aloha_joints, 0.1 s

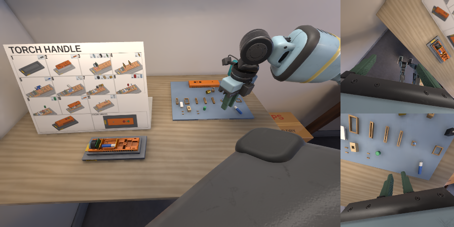R joints 137 89 -96 126 94 -95 42, 383 -422 72, 0 1 -100, -7 -100 -1, 22. L joints 156 54 -91 103 114 -109 53, 469 289 265, 0 0 -100, 0 -100 0, 110. Torso joints 272. Base. Head -34 48. Camera 219 -44 410, 55 -38 -74, -56 -83 0
[2.730, 0.937, -1.584, 1.798, 1.996, -1.901, 0.932, 1.00, 2.395, 1.555, -1.671, 2.202, 1.642, -1.652, 0.725, 0.20, 0.272, 0.000, 0.000, 0.000, -0.599, 0.840]

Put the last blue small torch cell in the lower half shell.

[2.730, 0.937, -1.585, 1.797, 1.995, -1.901, 0.931, 1.00, 2.363, 1.664, -1.652, 2.147, 1.602, -1.659, 0.681, 0.20, 0.272, 0.000, 0.000, 0.000, -0.599, 0.840]
